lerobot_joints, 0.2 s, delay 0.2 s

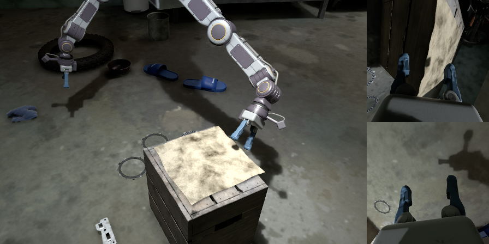R joints 71 -23 11 26 25 -28 1, 489 -28 239, 24 0 -97, 0 -100 0, 72. L joints 133 128 -11 15 -44 -49 7, 1 713 321, 68 38 -63, 66 5 75, 72. Torso joints 15. Base. Camera 417 1260 928, -29 -72 -62, -93 37 0
{"right_j1.pos": 70.6, "right_j2.pos": -23.0, "right_j3.pos": 10.8, "right_j4.pos": 26.5, "right_j5.pos": 24.5, "right_j6.pos": -28.0, "right_j7.pos": 1.5, "right_grip.pos": 100, "left_j1.pos": 133.4, "left_j2.pos": 128.3, "left_j3.pos": -10.8, "left_j4.pos": 15.0, "left_j5.pos": -43.9, "left_j6.pos": -49.4, "left_j7.pos": 6.9, "left_grip.pos": 100, "t1.pos": 14.8, "forward.pos": 0.0, "left.pos": 0.0, "turn_left.pos": 0.0}

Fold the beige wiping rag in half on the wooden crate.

{"right_j1.pos": 70.4, "right_j2.pos": -23.1, "right_j3.pos": 10.6, "right_j4.pos": 26.1, "right_j5.pos": 24.4, "right_j6.pos": -28.2, "right_j7.pos": 1.5, "right_grip.pos": 100, "left_j1.pos": 134.2, "left_j2.pos": 127.8, "left_j3.pos": -13.1, "left_j4.pos": 15.7, "left_j5.pos": -44.2, "left_j6.pos": -47.4, "left_j7.pos": 7.6, "left_grip.pos": 100, "t1.pos": 14.7, "forward.pos": 0.0, "left.pos": -0.1, "turn_left.pos": 0.0}
